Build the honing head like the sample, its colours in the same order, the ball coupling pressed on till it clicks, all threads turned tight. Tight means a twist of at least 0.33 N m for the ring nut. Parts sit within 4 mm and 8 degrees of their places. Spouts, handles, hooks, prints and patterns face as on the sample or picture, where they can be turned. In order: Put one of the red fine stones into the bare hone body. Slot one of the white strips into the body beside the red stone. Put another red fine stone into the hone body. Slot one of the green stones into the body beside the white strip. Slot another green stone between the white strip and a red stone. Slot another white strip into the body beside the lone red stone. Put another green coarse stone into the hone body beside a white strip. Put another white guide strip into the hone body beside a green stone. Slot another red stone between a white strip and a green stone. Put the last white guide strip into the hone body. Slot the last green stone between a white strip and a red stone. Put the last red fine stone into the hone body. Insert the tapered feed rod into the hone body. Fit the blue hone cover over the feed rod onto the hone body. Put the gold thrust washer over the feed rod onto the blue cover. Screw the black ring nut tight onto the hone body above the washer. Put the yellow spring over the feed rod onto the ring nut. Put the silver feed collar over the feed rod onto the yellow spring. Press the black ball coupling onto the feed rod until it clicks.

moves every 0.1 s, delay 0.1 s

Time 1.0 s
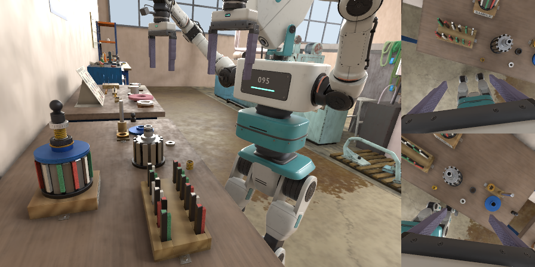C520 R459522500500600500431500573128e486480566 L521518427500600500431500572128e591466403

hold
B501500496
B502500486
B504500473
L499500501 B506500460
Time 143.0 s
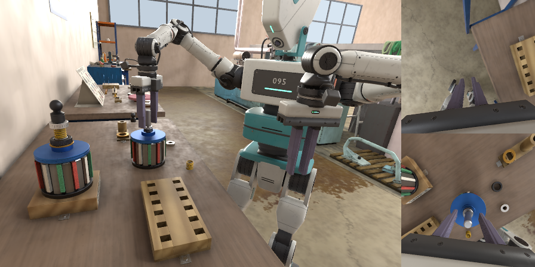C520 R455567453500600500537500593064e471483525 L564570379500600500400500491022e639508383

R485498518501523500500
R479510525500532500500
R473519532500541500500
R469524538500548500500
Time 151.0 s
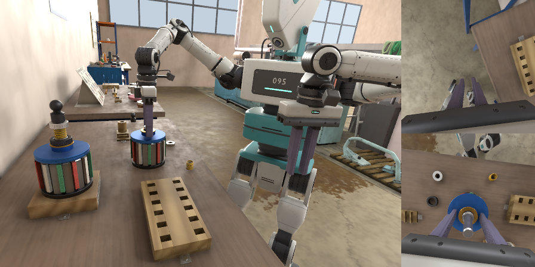C520 R455576453500600500531500405069e471483521 L564570379500600500400500491022e639508383

R500485500
R500473500
R500463500
R500457500
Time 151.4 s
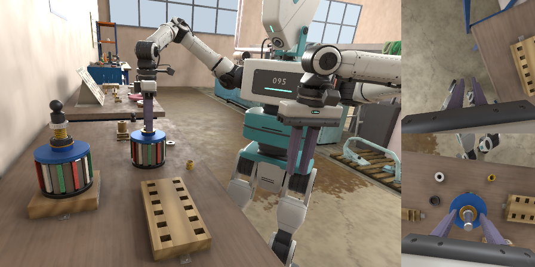C520 R455570453500600500531500405069e472481523 L564570379500600500400500491022e639508383

R500455502500497500500e507492506
R498460507500488500500
R494468513500478500504
R491478521500466500500
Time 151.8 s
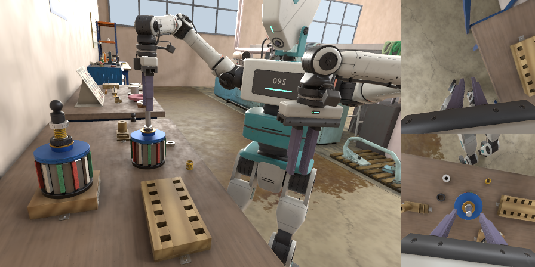C520 R454549455500600500543500410069e475478528 L564570379500600500400500491022e639508383

R489487527500456500500
R488498531501451500500
R488508531501449500500
R488524530500450500500
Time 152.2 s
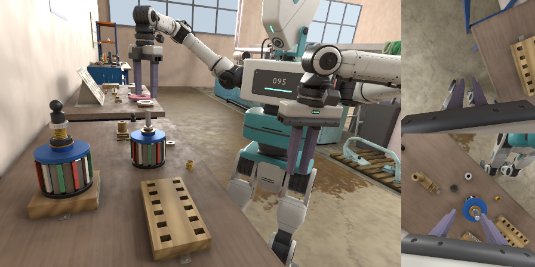C520 R450544465500600500585500448073e473484537 L564570379500600500400500491022e639508383

R489538529500453500500e485545528
R490549526501458500500
R491556522501463500500
R492558521500465500500
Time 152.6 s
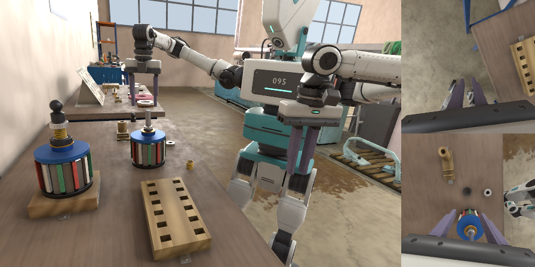C520 R446560478500600500599500517073e467502549 L564570379500600500400500491022e639508383

R492557521500466501500
R493552519500469501500
R494545516501473500500e506557508
R495534513501479500500e508537507
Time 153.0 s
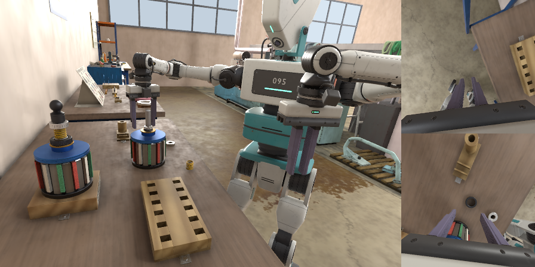C520 R442584487500600499578501563073e466531557 L564570379500600500400500491022e639508383

R497524510501485500500
R498516506500491500500
R498509503500495501500
hold
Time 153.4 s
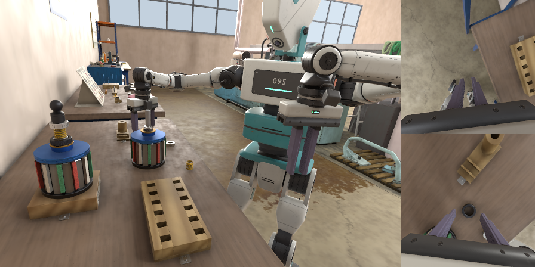C520 R441597492501600499559500581073e470544560 L564570379500600500400500491022e639508383

hold
hold
R501505500
R501511501
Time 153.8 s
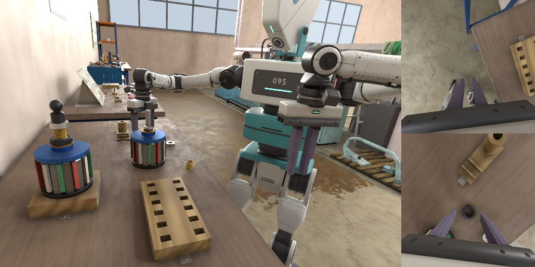C520 R441597492500600500558500581073e470544560 L564570379500600500400500491022e639508383

R501517501
R501519501500500500460
R501513500500500500460
R500506500500500500460
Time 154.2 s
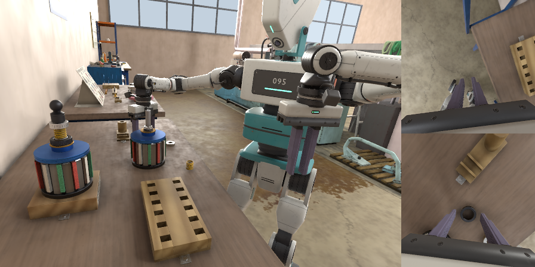C520 R441604492500600500558500581073e471547560 L564570379500600500400500491022e639508383

hold
R500500500500500500460
R500500500500500500460
R500500500500500500490
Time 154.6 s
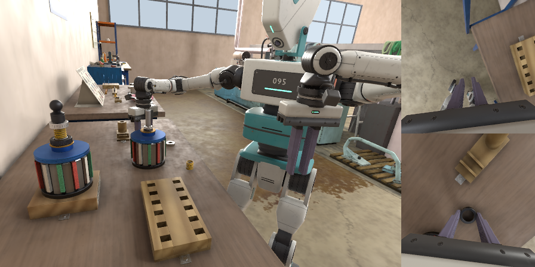C520 R441605492500600500558500581048e471547560 L564570379500600500400500491022e639508383

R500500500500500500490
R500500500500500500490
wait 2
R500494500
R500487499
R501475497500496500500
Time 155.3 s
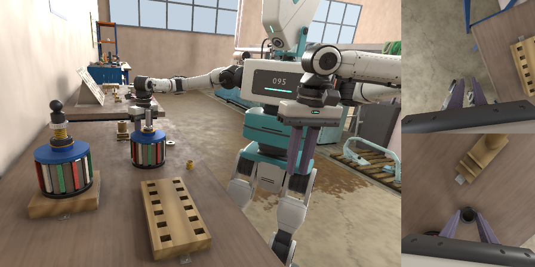C520 R441604492500600500558500581048e471547560 L564570379500600500400500491022e639508383

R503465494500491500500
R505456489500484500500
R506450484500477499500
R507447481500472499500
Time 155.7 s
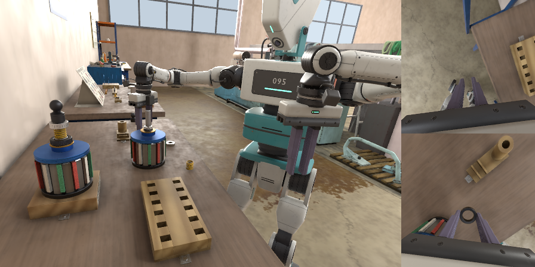C520 R443587488500600500542500591048e468538558 L564570379500600500400500491022e639508383

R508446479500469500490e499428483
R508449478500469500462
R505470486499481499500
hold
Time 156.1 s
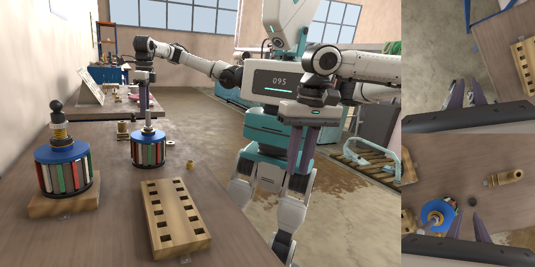C520 R446565479499600501499499600019e466507551 L564570379500600500400500491022e639508383

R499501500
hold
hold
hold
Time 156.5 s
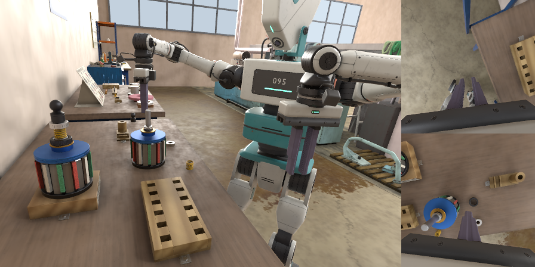C520 R446564479500600500498500600000e467505551 L564570379500600500400500491022e639508383

R499502502500496500540
R498505503500491500540
R497509506500483500540
R496513509500475500540
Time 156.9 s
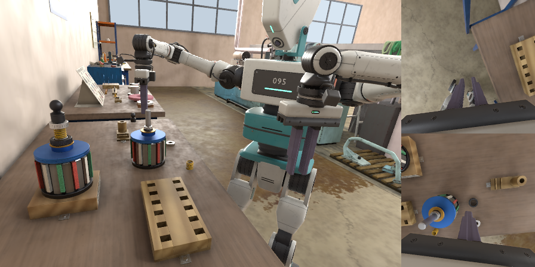C520 R445566480500600500488500599000e466507551 L564570379500600500400500491022e639508383

R495516509500471500540
R495519509500471501540
R496528508500476501532
R497536507500481500500
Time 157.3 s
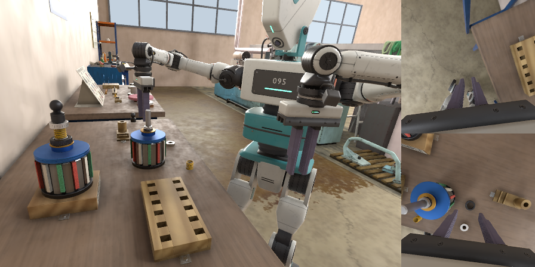C520 R443574484500600500448500585072e466516554 L564570379500600500400500491022e639508383

R497540504501487500500
R498540502501493500500
R500533502500497500500
R500525501
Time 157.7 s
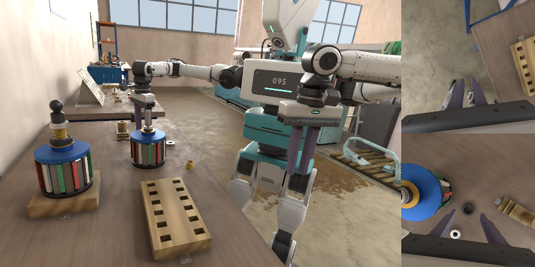C520 R442591486501600501434500575074e466525556 L564570379500600500400500491022e639508383

R500516500
R500508499500500501500
R500503499
hold
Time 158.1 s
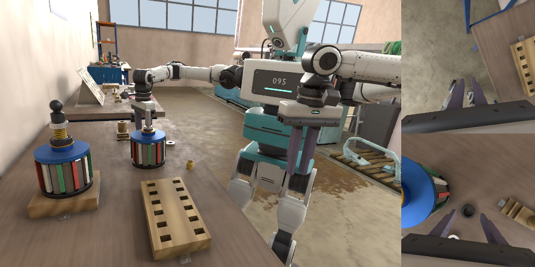C520 R442597486500600500434500575074e466528557 L564570379500600500400500491022e639508383

hold
R500505500
R500511500
R500517501
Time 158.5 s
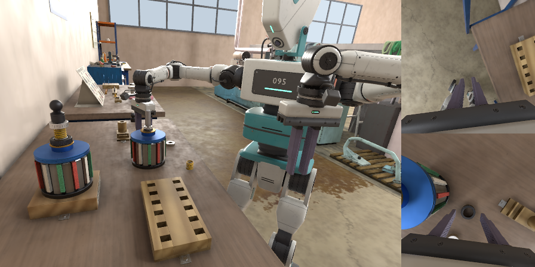C520 R442599486500600500434500575074e466528557 L564570379500600500400500491022e639508383

R499519500500500500460
R500513500500500500460
R500505500500500500460
R500502500499500500460
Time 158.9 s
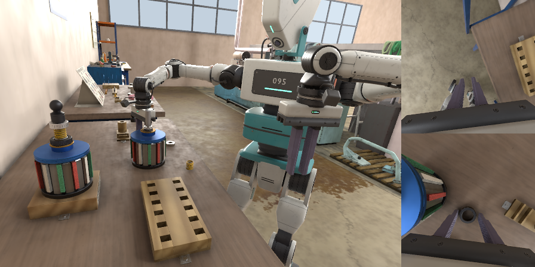C520 R442605486500600500434500575050e466525556 L564570379500600500400500491022e639508383

R500501500500500500490
R500501500500500500490
R500501500500500500490
hold
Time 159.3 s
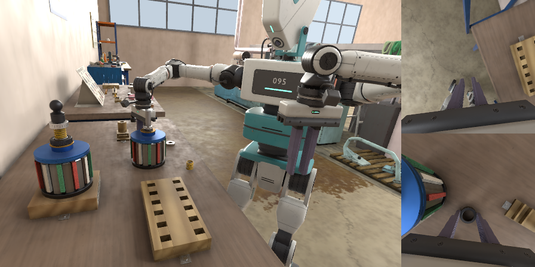C520 R442605486500600500434500575048e466526556 L564570379500600500400500491022e639508383

hold
hold
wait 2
R500495500
R500487500
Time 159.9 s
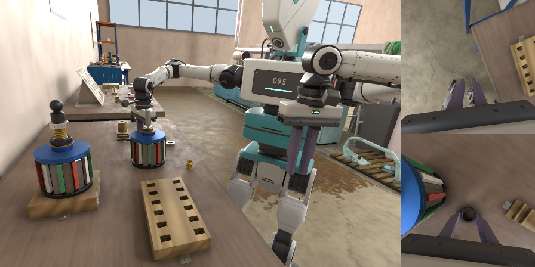C520 R442605486500600500434500575048e466526556 L564570379500600500400500491022e639508383

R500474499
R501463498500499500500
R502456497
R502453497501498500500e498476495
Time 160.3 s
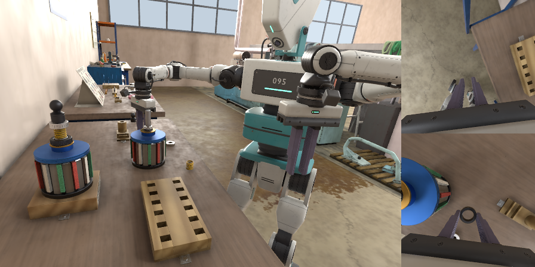C520 R442592485500600500433500574048e466528557 L564570379500600500400500491022e639508383

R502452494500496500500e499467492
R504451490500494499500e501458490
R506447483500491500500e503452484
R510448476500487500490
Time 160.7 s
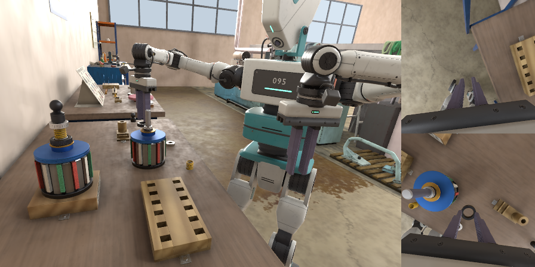C520 R444570482500600500428500569038e466514554 L564570379500600500400500491022e639508383

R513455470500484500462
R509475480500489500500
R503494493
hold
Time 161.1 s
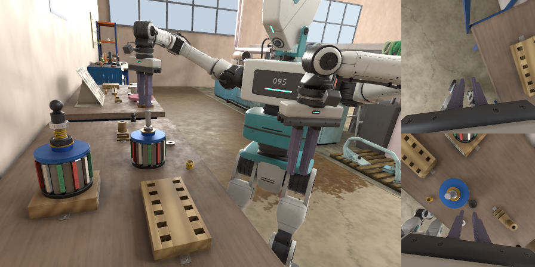C520 R448555472499600501417499555014e468496544 L565570378500600500400500491022e639508383

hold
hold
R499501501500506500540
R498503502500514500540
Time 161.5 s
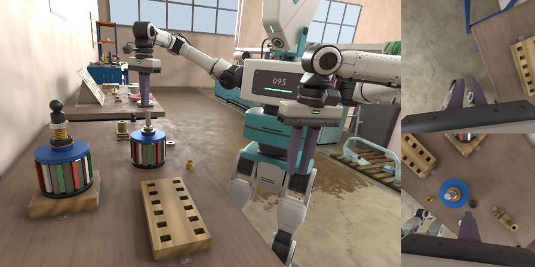C520 R448555472500600500418500557000e468496544 L564570379500600500400500491022e639508383

R497506504500526500540
R495509505500537500540
R494510506500546500540
R493512507500551500540
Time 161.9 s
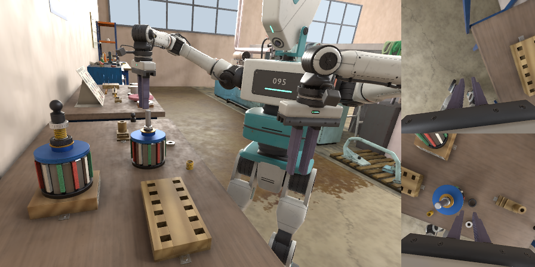C520 R446558474500600500451500587036e468496545 L564570379500600500400500491022e639508383

R493517507500552500530
R494524507500549500500
R496535506500539500500e496515506
R497545504500529500500
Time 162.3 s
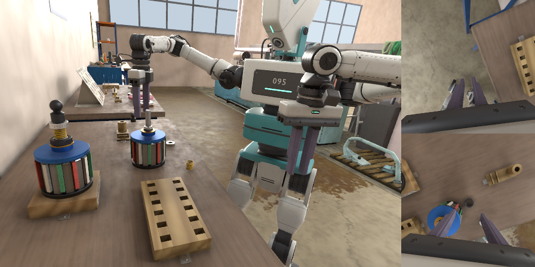C520 R443567477500600500524500597074e468498547 L564570379500600500400500491022e639508383

R497550502500519500500
R498549501500511500500
R499542501499506500500
R500533501499503501500
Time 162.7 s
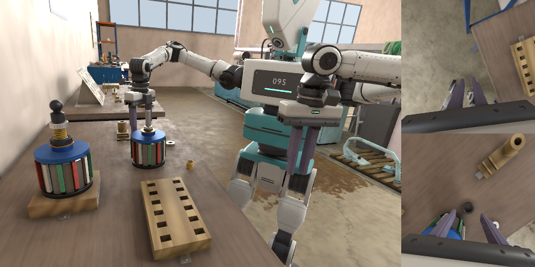C520 R442589478501600501548499588074e466504547 L564570379500600500400500491022e639508383

R500521500
R500511500500500500500
R500504499
R500501500
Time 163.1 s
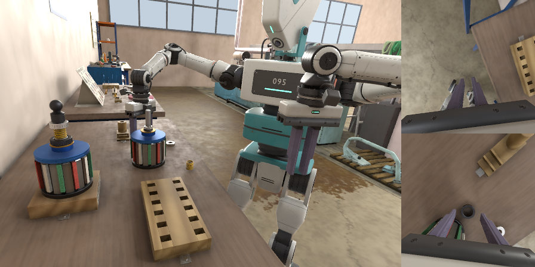C520 R442597478500600500550500587074e464507546 L564570379500600500400500491022e639508383

hold
R500500500
hold
R500501500
R500505500
R500510500
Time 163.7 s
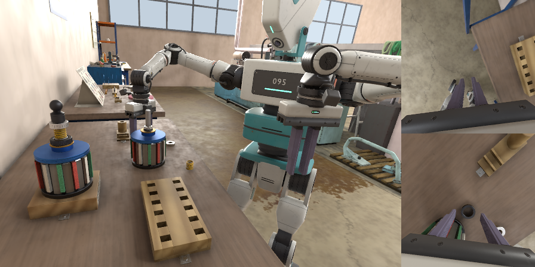C520 R442597478500600500550500587074e464507546 L564570379500600500400500491022e639508383

R499516500
R500519500500500500470
R500514499
R500505499
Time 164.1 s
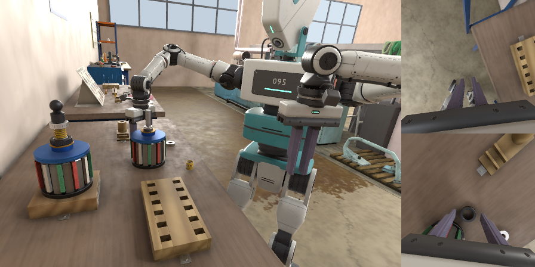C520 R442604478500600500550500587074e463508544 L564570379500600500400500491022e639508383

R500501500
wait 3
R500500500500500500495
hold
hold
R500496500
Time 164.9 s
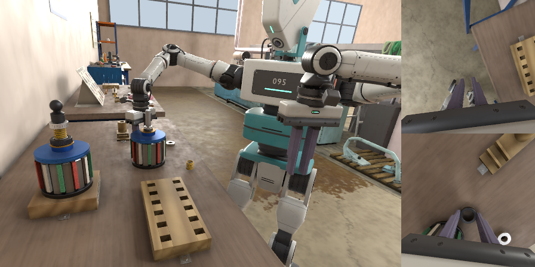C520 R442605478500600500550500587048e463508544 L564570379500600500400500491022e639508383

R500491500
R500483500
R500476500500499500500
R501469500500497500500
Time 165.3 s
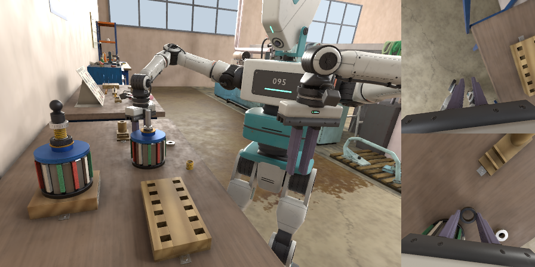C520 R442598478500600500549500587048e464507546 L564570379500600500400500491022e639508383

R501464500500493500500
R500460499500487500500
R501458498501480500500
R501457498501472500500
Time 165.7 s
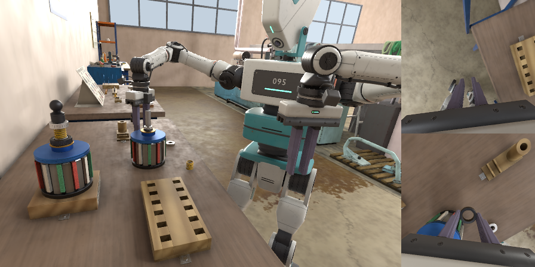C520 R442583478500600499535501594048e466505548 L564570379500600500400500491022e639508383

R501455497500467500500
R502455497500465500500
R502456497501464500500
R502460496501466500500
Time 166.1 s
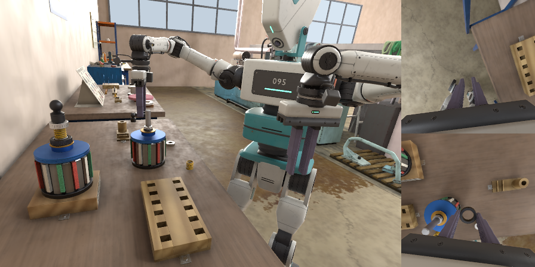C520 R443564476500600500485500599048e468499548 L564570379500600500400500491022e639508383

R503466494500469500500
R505475490500471500500
R508483484500472500500
R512491477500472500500
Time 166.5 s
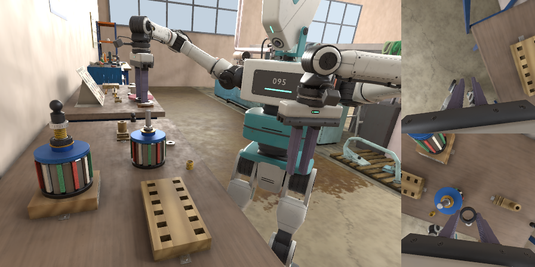C520 R445550473500600500442500581048e470492544 L564570379500600500400500491022e639508383

R515497471500471500500
R516499470500472500500
R515500472499474500500
R512500477499478500500
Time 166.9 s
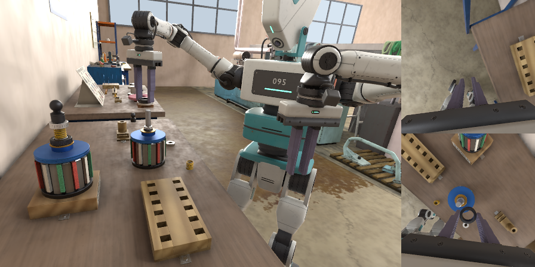C520 R452548459500600501411499545048e470486531 L564570379500600500400500491022e639508383

R510501482499483500500
R507504488500489500500
R504507493500494500500
R501506496499497499500
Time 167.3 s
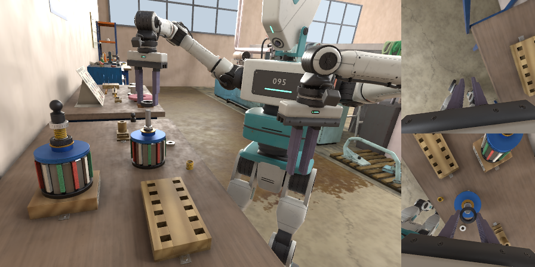C520 R455550453500600501404499528048e470485527 L564570379500600500400500491022e639508383

R500504499
R500502501500500500500
hold
hold
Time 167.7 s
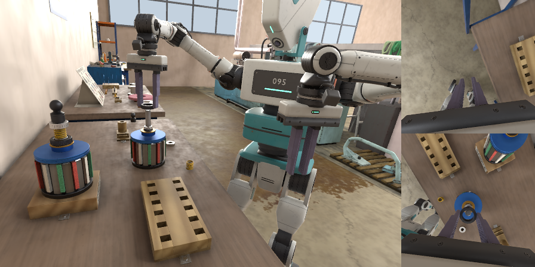C520 R455551453500600500404500526048e470486527 L564570379500600500400500491022e639508383

R500505500
R499512500
R499522500
R500529501
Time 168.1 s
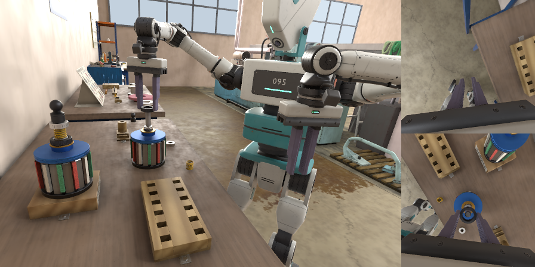C520 R455555453500600500404500526048e469487527 L564570379500600500400500491022e639508383

R500529501e493512501
R500526500
R500519500
R500514500
